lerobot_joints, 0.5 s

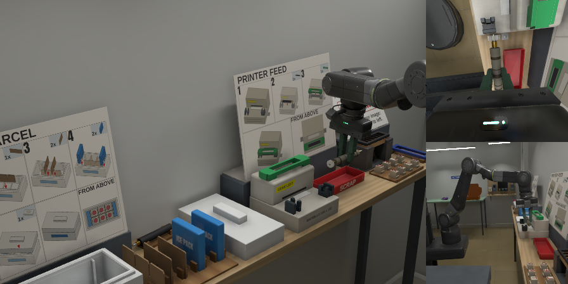R joints 27 40 56 1 80 -109, 573 -325 142, 7 -1 -100, 99 -14 7, 19. Torso joints 372. Camera -147 1123 780, 60 -71 -35, -77 -64 -1
{"j1.pos": 26.6, "j2.pos": 39.7, "j3.pos": 56.4, "j4.pos": 1.2, "j5.pos": 80.1, "j6.pos": -108.8, "grip.pos": 17, "t1.pos": 372.3}

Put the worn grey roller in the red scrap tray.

{"j1.pos": 30.4, "j2.pos": 52.6, "j3.pos": 42.6, "j4.pos": 2.1, "j5.pos": 79.0, "j6.pos": -112.2, "grip.pos": 0, "t1.pos": 372.4}
